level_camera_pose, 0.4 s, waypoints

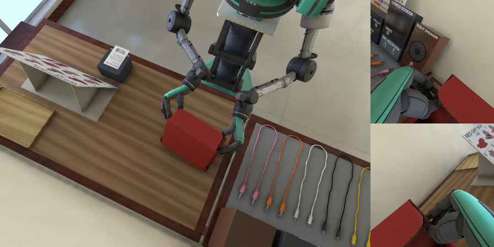R -27 807 307, -6 39 -92, -100 -8 3, 3, tips 16 36 124, 22 56 127, 4 53 125, -12 53 121, -28 49 109. L 143 807 195, -81 39 -45, -45 8 89, 5, tips 17 -39 124, 21 -61 127, 4 -58 128, -12 -49 121, -28 -50 109. Base. Camera 975, 3 94 34, 100 -3 0
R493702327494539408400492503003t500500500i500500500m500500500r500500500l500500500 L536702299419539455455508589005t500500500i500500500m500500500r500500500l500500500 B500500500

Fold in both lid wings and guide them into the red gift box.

R497710331504532405402485491000t500510496i499487496m500496498l500501500 L538710304413531462465515593000t502491497i499513496m500508496r500501500
